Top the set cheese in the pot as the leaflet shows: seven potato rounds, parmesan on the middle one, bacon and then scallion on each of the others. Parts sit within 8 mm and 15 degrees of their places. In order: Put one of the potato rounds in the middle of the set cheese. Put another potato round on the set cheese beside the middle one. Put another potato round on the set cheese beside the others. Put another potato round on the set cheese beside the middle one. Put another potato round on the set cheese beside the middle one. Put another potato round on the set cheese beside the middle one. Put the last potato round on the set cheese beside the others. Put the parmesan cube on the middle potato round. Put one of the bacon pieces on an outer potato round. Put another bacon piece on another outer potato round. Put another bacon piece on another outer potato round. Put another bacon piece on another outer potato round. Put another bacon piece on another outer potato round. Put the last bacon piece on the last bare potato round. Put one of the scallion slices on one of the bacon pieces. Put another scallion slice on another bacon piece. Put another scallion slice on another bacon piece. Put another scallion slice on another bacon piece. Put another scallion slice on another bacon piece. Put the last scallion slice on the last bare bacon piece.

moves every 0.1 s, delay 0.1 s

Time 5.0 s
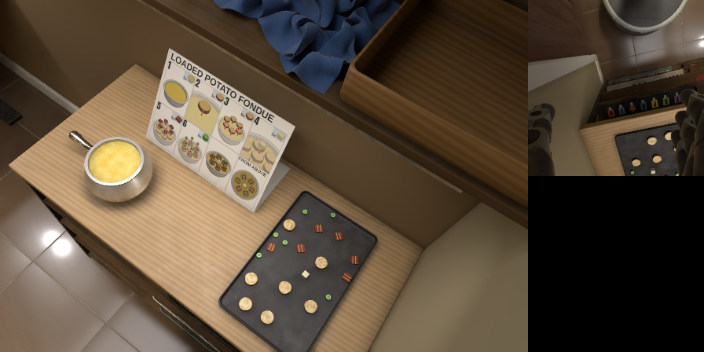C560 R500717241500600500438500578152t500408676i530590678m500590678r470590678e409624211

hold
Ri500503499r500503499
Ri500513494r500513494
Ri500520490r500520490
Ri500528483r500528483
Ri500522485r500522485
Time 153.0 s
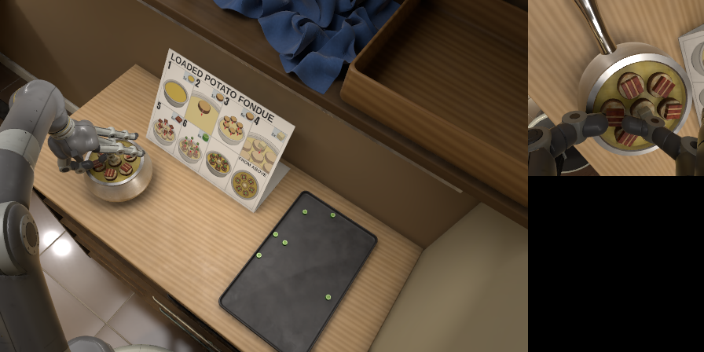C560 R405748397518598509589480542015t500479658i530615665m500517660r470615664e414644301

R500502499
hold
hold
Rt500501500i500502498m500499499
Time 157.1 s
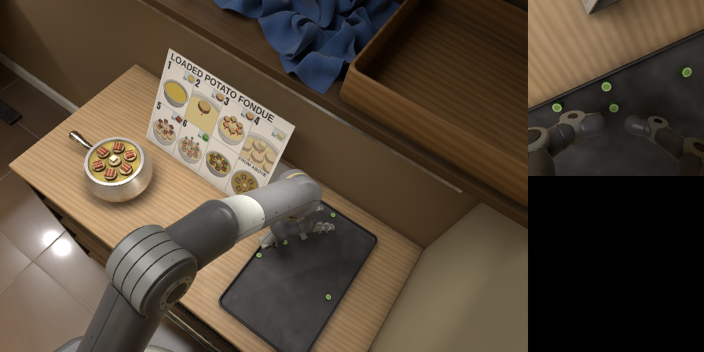C560 R534765355505600502588495546020t500477658i530625657m500520660r470623658e470646294

hold
R500507500t500501500m500498499r500501499
R500513500i500497502r500499501
R500515500i500499500r500501499
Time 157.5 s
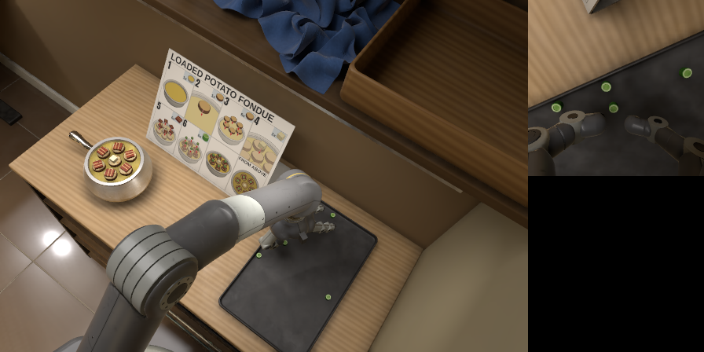C560 R534765355505600502588495547020t500477658i530625657m500520660r470623658e470647294

R500513500t500501500i500497502r500499500
R500509500i500496503m500499500r500499501
R500506500i500497503r500499501
R500503500i500503498r500505496
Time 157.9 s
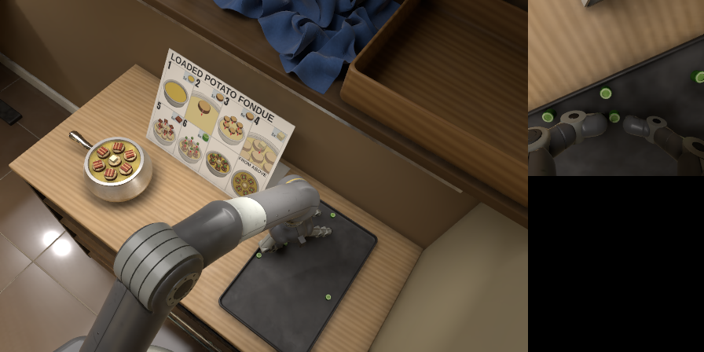C560 R534772355505600502588495547017t500478658i530621659m500518659r470619662e472649296

Rt500501500i500501500m500499500r500503498
Rt500501500i500504497m500501501r500504496
Rm500501501
Rt500504500m500497500
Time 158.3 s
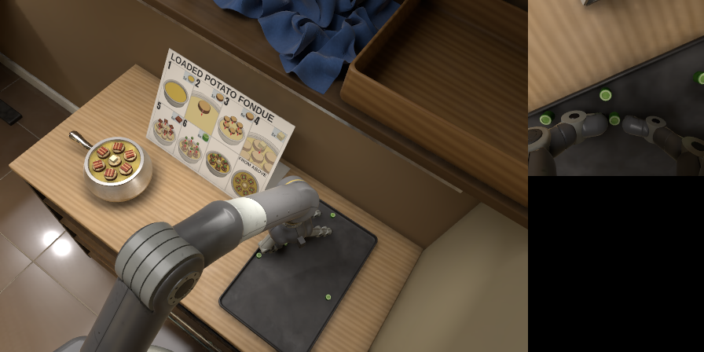C560 R534773355505600502588495547016t500478658i530623659m500518659r470622660e472649296

Rt500505500m500495500
Rt500505500m500495500
Rt500504500m500495500
Rt500504500m500495500
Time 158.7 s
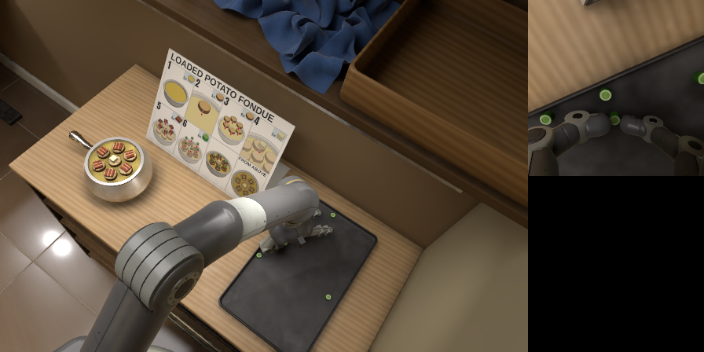C560 R534773355505600502588495547009t500482658i530624657m500514660r470625657e472649296

Rt500499500m500499500
Rt500500499i500498501m500498498r500497503
R500499499i500497502r500495505
R499495499t500502499i500497503m500497499r500493506
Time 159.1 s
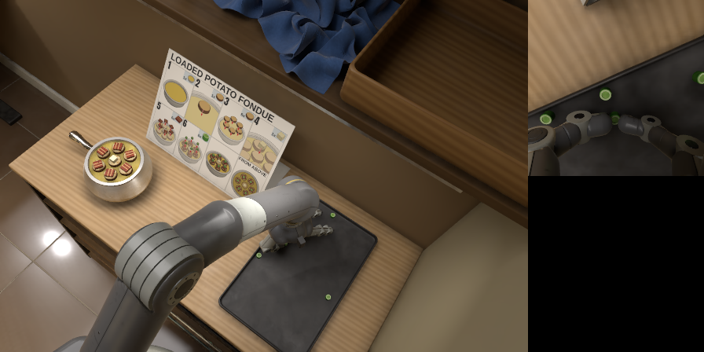C560 R534773355505600502588495547006t500483658i530624658m500512660r470624657e472649296

R497488500r500496503
R493481500i500502498m500498500r500499501
R484473500r500498502
R474467500
